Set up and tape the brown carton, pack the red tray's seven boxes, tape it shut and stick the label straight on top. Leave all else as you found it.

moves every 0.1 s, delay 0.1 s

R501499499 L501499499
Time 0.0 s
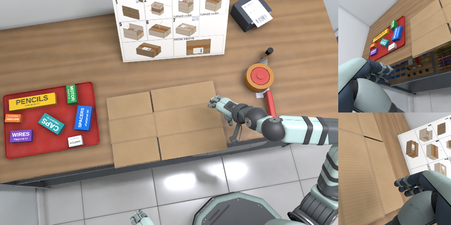C577 R548778312501600499430501572081t513490603i518589604m503590605r489590602e631719283 L489753220500600500569500428081t513510603i518411604m503411605r489410602e504714138

R501498499 L501498499
R501494499e499495500 L501495499e500495501
R500490500e499490501 L501490499e499490501
R500485500e499485501 L501485499e499485501
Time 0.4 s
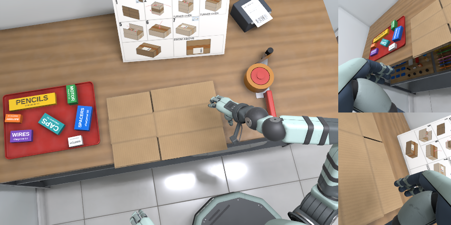C577 R548777312501600499430501572081t513490603i518589604m503590605r489590602e631718283 L489752220500600500569500428081t513510603i518411604m503411605r489410602e504714138

R501481499e499482501 L501481499e499481501
R501476499e499479500 L501477500e500478501
R501473499e499477499 L501473500e502476502
R501474499e499477498 L501474499e501477502
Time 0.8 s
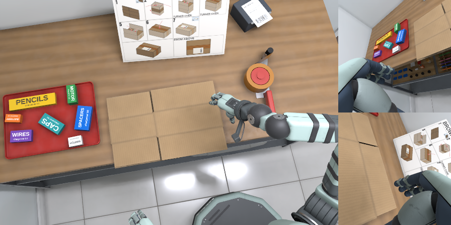C577 R548767312501600499430501572081t513490603i518589604m503590605r489590602e631710283 L489742220500600500569500428081t513510603i518411604m503411605r489410602e504706138

R501476499e499478499 L501476499e500478501
R500478499e499479500 L500478499e500479501
R500480499e499480501 L500480499e499480501
R501480499e499480501 L501479499e499480501
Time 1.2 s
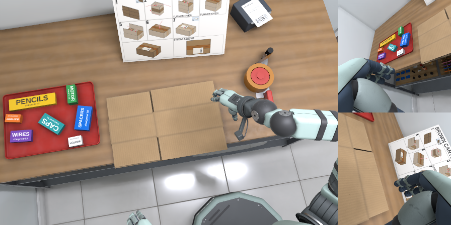C577 R548757312501600499430501572081t513490603i518589604m503590605r489590602e631701283 L489732220500600500569500428081t513510603i518411604m503411605r489410602e505696139

R501478499e499479500 L501478499e500479501
R501478499e499479500 L501479499e500479501
R501479500e499479500 L501479499e500479501
R501480500e499480501 L501479499e499479501
